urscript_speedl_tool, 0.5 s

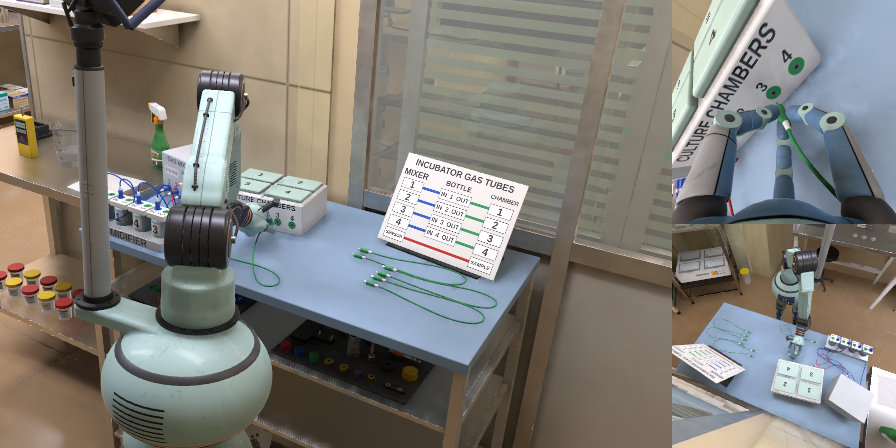R -152 854 1824, 39 52 76, -2 83 -56, 8, tips 0 -14 145, 9 5 145, -9 5 146. Base. Camera 897, 2 42 91, 100 -5 0

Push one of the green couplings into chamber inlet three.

speedl(in_tool([0.005, -0.006, 0.024, 0.00, -0.01, 0.00]), a=5)
rq_move(240)
set_thumb([0.000, 0.000, 0.000])
set_index([0.000, 0.000, 0.000])
set_middle([0.000, 0.000, 0.000])
set_base([0.000, 0.000, 0.000])
